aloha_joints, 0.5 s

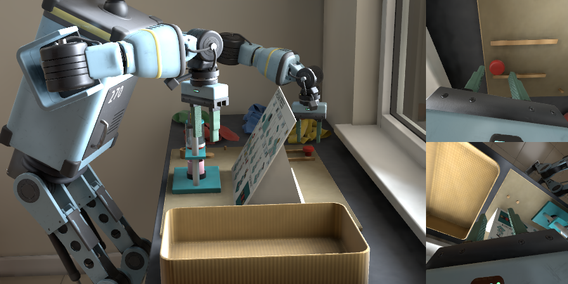R joints 137 67 -103 113 100 -93 -12, 447 -349 264, 0 0 -100, -84 55 0, 47. L joints 108 32 -100 56 -87 75 -67, 638 310 71, 0 0 -100, -100 1 0, 53. Torso joints 418. Base. Camera 784 -1714 654, -22 93 -28, 98 22 -3
[1.884, 0.559, -1.740, 0.972, -1.526, 1.314, -1.167, 0.48, 2.387, 1.166, -1.804, 1.964, 1.751, -1.615, -0.206, 0.42, 0.418, 0.000, 0.000, 0.000]

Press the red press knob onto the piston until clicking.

[1.839, 0.531, -1.745, 0.923, -1.541, 1.271, -1.181, 0.48, 2.387, 1.166, -1.804, 1.964, 1.751, -1.615, -0.207, 0.42, 0.418, 0.000, 0.000, 0.000]
